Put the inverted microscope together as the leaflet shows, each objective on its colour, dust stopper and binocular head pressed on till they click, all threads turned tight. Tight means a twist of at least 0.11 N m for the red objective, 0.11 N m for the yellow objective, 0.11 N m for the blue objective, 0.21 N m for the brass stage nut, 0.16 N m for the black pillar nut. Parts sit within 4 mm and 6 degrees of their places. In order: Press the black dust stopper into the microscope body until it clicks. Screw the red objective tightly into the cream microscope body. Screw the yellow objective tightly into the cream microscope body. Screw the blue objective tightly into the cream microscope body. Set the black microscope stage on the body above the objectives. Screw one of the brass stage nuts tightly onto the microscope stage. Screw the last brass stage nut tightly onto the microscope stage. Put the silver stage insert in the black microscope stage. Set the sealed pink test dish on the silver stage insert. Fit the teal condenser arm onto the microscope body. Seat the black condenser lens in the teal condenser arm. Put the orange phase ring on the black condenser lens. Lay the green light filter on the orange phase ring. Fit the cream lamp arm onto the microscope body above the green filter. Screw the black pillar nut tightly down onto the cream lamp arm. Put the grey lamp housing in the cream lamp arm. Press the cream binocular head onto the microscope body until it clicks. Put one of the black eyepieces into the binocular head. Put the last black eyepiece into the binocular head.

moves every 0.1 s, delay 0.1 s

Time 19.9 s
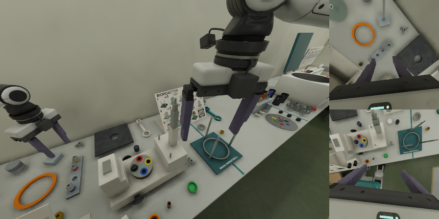C536 R528554297500600500599500516128e600500282 L380609320500600501507499600064e371532247 E491535

L499547500500484500500e503514508
L500541500501489500500
L500531500501494500500
L500522500500497500500
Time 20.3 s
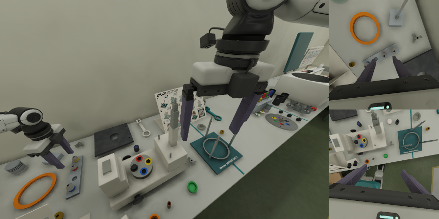C536 R528554297500600500599500516128e600500282 L380627320500600500487500599064e372536249 E491535

L500511501
hold
hold
hold
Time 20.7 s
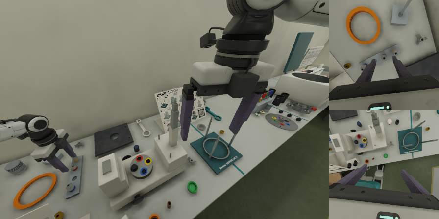C536 R528554297500600500599500516128e600500282 L380633320500600500484500599064e373539250 E491535

L500500500
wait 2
L501509500
L501518500500500500496
L500522500
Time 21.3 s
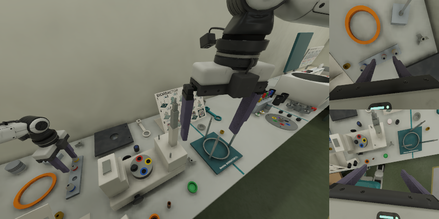C536 R528554297500600500599500516128e600500282 L380636320500600500484500599064e373540251 E491535

L500522500501500500476
L500523498
L499520500
L500507501
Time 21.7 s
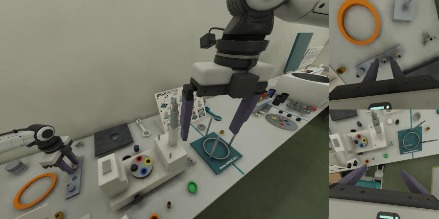C536 R528554297500600500599500516128e600500282 L380645320500600501484499599040e374544252 E491535

L501500500500500500500
hold
L500500500500500500477
hold
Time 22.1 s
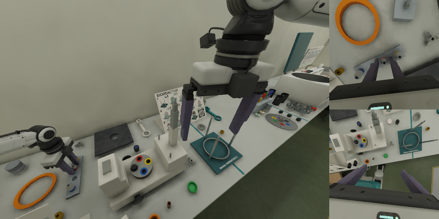C536 R528554297500600500599500516128e600500282 L380646320500600500484500599040e375545253 E491535

hold
hold
hold
hold
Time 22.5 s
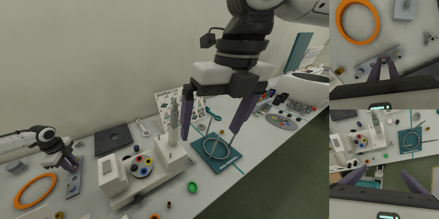C536 R528554297500600500599500516128e600500282 L380646320500600501484499599024e374545252 E491535

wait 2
L500492500500500500504
L500485501e499489500
L505483504500501500500e501489503
L513486508499502500500
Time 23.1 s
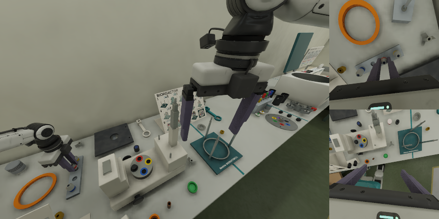C536 R528554297500600500599500516128e600500282 L380642320500600501484499599024e374543252 E491535

L524488516499504500500
L533487523500506500500
L538487526500507500500
L541487527500507500500
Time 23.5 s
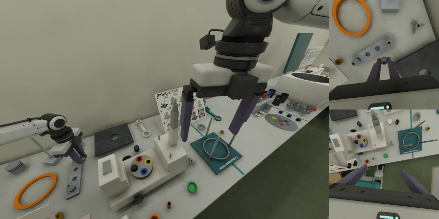C536 R528555297500600500599500516128e600500282 L392636328500600500492500600024e378541258 E491535

L542487526501507500500e524496526
L543486524501508500500e525493524
L545485519500508500500
L547485513500508500500
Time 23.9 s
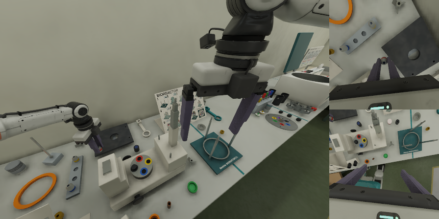C536 R528554297500600500599500516128e600500282 L411630339500600500504500600024e389539270 E491535

L548485505500508500500
L548485498500508500500
L547485491500508499500e512487507
L546486485500508499500
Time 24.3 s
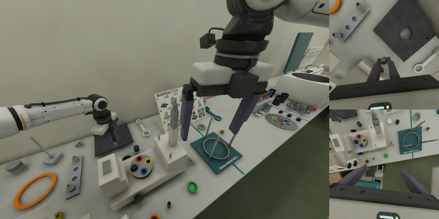C536 R528554297500600500599500516128e600500282 L433623340500600500516500599024e398537276 E491535

L544487479500508500500
L543487476500508500500
L543487475499507499500
L541488476499507499500
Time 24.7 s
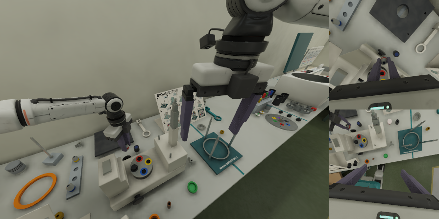C536 R528554297500600500599500516128e600500282 L453618331500600501528499596024e402532278 E491535

L534492480499506500500e513490505
L525497484500504500500e512493505
L515506491
L506512496500501499500
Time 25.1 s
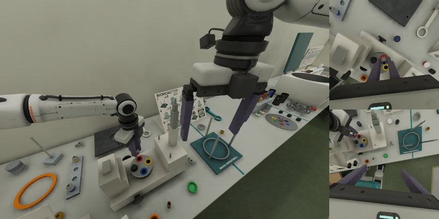C536 R528554297500600500599500516128e600500282 L466615323500600501535500594024e407528280 E491535

L502509499
hold
hold
hold
hold
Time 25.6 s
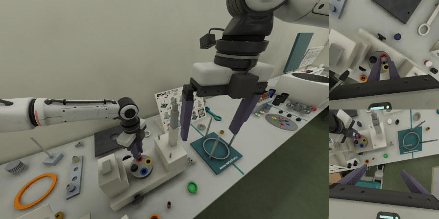C536 R528554297500600500599500516128e600500282 L467618322500600500536500593024e408530281 E491535

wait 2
L500501500
L500503500
L500505499499500501500
L500505499
L500505500
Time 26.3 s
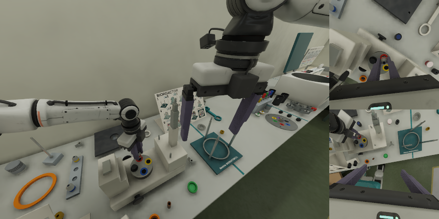C536 R528554297500600500599500516128e600500282 L467620322500600499536501593024e408531281 E491535

L499505500
L499505499
L500505500
L500505500
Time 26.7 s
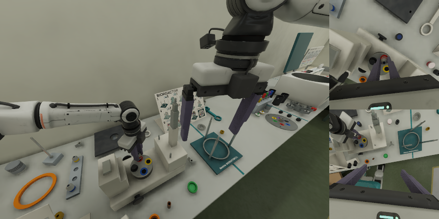C536 R528554297500600500599500516128e600500282 L467622322499600499536501593024e409532281 E491535

L500505500
L500505500
L500505500
L500504500
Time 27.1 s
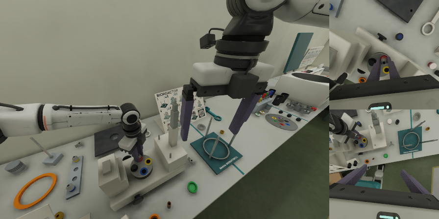C536 R528554297500600500599500516128e600500282 L467624322499600499536501593024e409533282 E491535

hold
hold
L500504500500522500500
L500504500500545500500e500501500
L500504500500553500500
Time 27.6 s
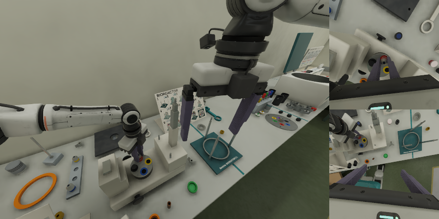C536 R528554297500600500599500516128e600500282 L467624322499600500548501588024e409534282 E491535

L500504500500553500500
L500504500500553500500
L500504500500553500500e498502499
L500504500500553500500e498501499
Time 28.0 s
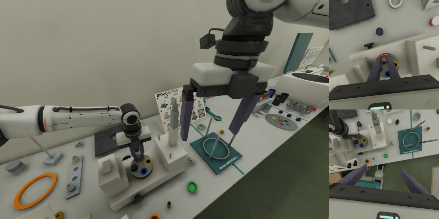C536 R528554297500600500599500516128e600500282 L467624322499600500596501526024e408535282 E491535

L500504500500553500500e499504500
L500504500500554500500e498503499
L500504500500554500500e498503499
L500503500500553500500e499505500
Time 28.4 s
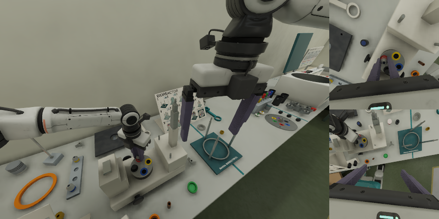C536 R528554297500600500599500516128e600500282 L467624322500600501586501448024e408535281 E491535

L500503500500553500500
L500503500500553500500e500501500
L500503500500553500500
L500503500500553500500
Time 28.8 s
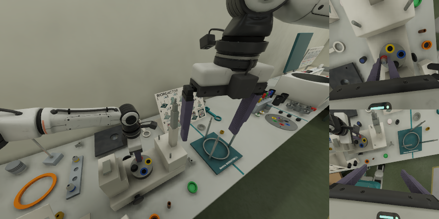C536 R528554297500600500599500516128e600500282 L467624322500600501522501402024e407536281 E491535

L500503500500553500500e500502500
L500503500500553500500
L500503500500554500500
L500503500500554500500e500501500
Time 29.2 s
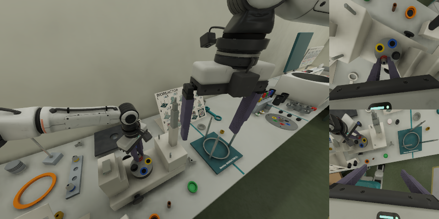C536 R528553297500600500599500516128e600500282 L467623322501600500437501423024e407537281 E491535

L500503500500553500500
L500503500500553500500
L500503499500553500500e500502500
L500503499500553500500
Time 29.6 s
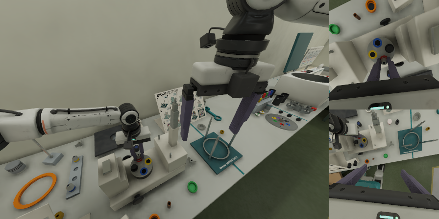C536 R528554297500600500599500516128e600500282 L467624322501600500401501483024e407537281 E491535

L500503499500550500500
L500503500500531500500
hold
L500503500500502500500
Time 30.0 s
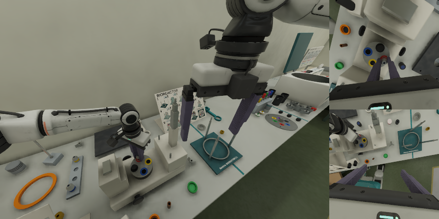C536 R528554297500600500599500516128e600500282 L467624322500600499412501547024e407539281 E491535

hold
hold
L500500500
hold
hold
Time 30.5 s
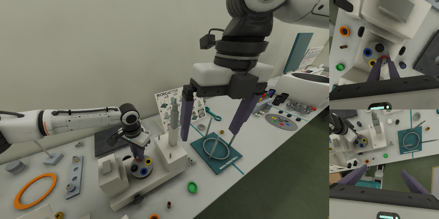C536 R528554297500600500599500516128e600500282 L467624322500600499412501548024e407539281 E491535

hold
L500502500500500500510
L499503500500496500507
L499503500500477500500
L500503500500458500500
L500500500500450500500e500499501
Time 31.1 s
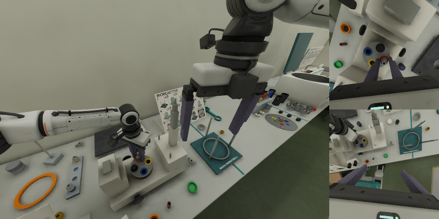C536 R528554297500600500599500516128e600500282 L467625322501600499403501526034e407540281 E491535

L500500500500448500500
L500500500500447500500e499498500
L500500500500447500500
L500500500500448500500e501498501
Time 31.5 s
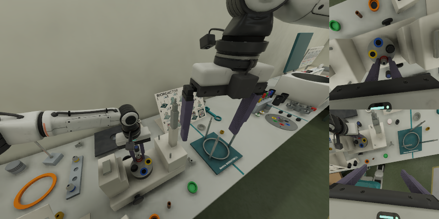C536 R528554297500600500599500516128e600500282 L467625322501600500410501457031e406539281 E491535

L500500500500448500500
L500500500500448500500
Re500500499 L500500500500448500500e502498501
L500500500500448500500
